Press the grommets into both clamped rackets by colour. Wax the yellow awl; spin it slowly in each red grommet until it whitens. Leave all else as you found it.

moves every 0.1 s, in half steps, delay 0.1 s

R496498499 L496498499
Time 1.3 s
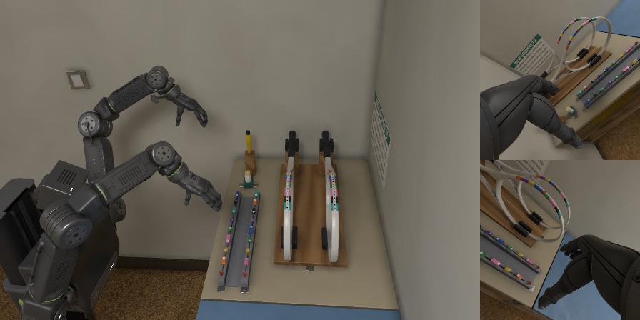C533 R458696494500600500599500483081t513490603i518589604m503590605r489590602l476588586e381667446 L442682589500600500401500517081t513510603i518411604m503410605r489410602l476412586e356675587

L496496499
R498492499e501494503 L496492499e502494501
R499484497e502486501 L499484497e502486501
R499476497e502476501 L499476497e500476500
R497468497e500468500 L499466497e500468500
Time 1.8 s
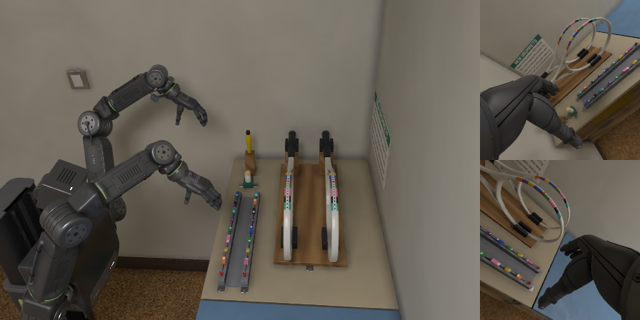C533 R458695494500600500599500483081t513490603i518589604m503590605r489590602l476588586e381666446 L442681589500600500401500517081t513510603i518411604m503410605r489410602l476412586e356675587

R496460499e500460500 L496458499e500460500
R496450499e501452503 L496450499e502452501
R496442499e501448503 L496442499e502446501
R499434497e503446503 L497434497e504442499
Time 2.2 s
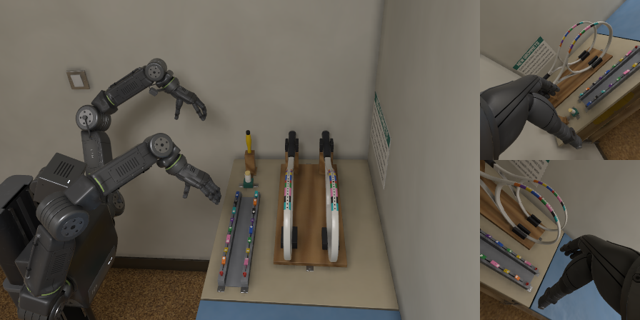C533 R458690494500600500599500483081t513490603i518589604m503590605r489590602l476588586e381660446 L442675589500600500401500517081t513510603i518411604m503410605r489410602l476412586e356669587

R499432497e503444503 L499432497e507440498
R499434497e503444503 L499432497e504440499
R496436499e501442503 L498436499e503440499
R496440499e501442503 L496438499e502442501
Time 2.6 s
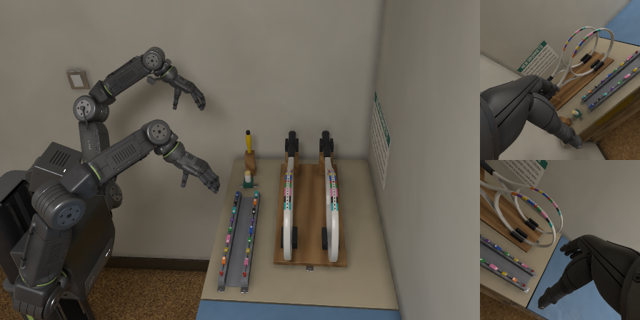C533 R458678494500600500599500483081t513490603i518589604m503590605r489590602l476588586e381651446 L442664589500600500401500517081t513510603i518411604m503410605r489410602l476412586e357660586

R496440499e501442503 L496440499e500442500
R496440499e502442501 L497440497e500442500
R497440497e502442501 L497440497e502442501
R499438497e502442501 L497438497e501440498
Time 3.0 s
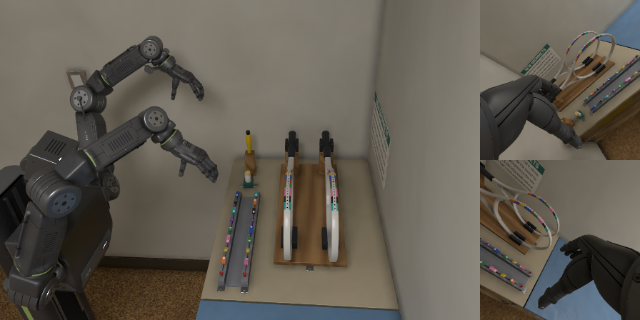C533 R458669494500600500599500483081t513490603i518589604m503590605r489590602l476588586e381642446 L442655589500600500401500517081t513510603i518411604m503410605r489410602l476412586e357650586

R499442497e501442503 L496440499e499442502
R496440499e501442503 L496438499e502442501
R496442499e499442502 L496440499e501444503
R496438499e501442503 L496438499e502442501
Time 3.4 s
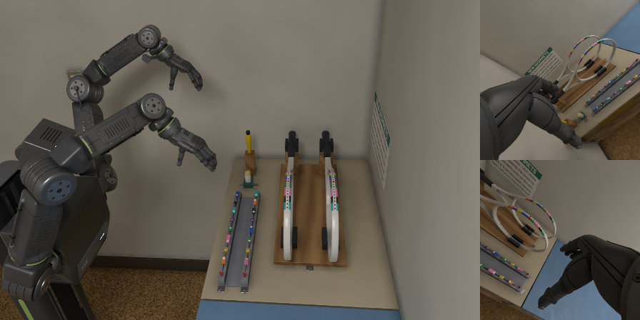C533 R458661494500600500599500483081t513490603i518589604m503590605r489590602l476588586e381633446 L442646589500600500401500517081t513510603i518411604m503410605r489410602l476412586e357641586

R497440497e502442501 L497440497e501442503
R497438497e502442501 L497438497e503440499
R497440497e502442501 L497440497e502442501
R497440497e501442503 L498440499e502442501
